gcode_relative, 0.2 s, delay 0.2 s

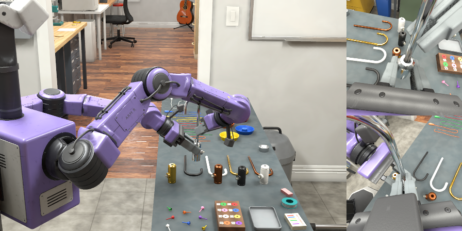R 652 -218 218, 21 78 -59, 96 -27 -1, 8. L 655 -203 145, 47 -67 -58, -82 -57 -1, 29. Camera -674 -1044 814, 77 55 -33, 58 -81 1

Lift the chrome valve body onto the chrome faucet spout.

T1 G91 G1 X0.0 Y0.0 Z0.0 A0.0 B0.0 C0.0 S0.0
T2 G91 G1 X0.0 Y0.0 Z0.0 A0.0 B0.0 C0.0 S0.0
